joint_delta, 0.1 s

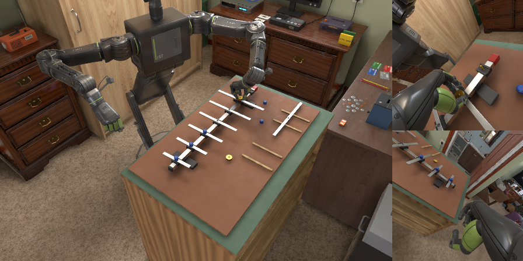R joints 88 107 -85 124 90 -56 3, 351 -420 1013, -1 0 -100, 97 26 -1, 15, tips 18 26 107, 17 68 107, 6 43 74, -10 40 66, -21 39 60. L joints 92 35 -102 80 118 -105 -136, 430 213 943, 2 0 -100, 100 -4 2, 12, tips 26 -34 123, 27 -61 126, 4 -61 125, -11 -43 56, -22 -41 51. Torso joints 434. Base. Camera 1346 -650 1926, -60 39 -70, 56 83 -3

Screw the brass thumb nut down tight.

R500501499500500501499501t500500501i500500500m500500500r500500499l501500500 L508481489509472478431488t486469484i494520492m501515493r500500500l500500500 B500500500
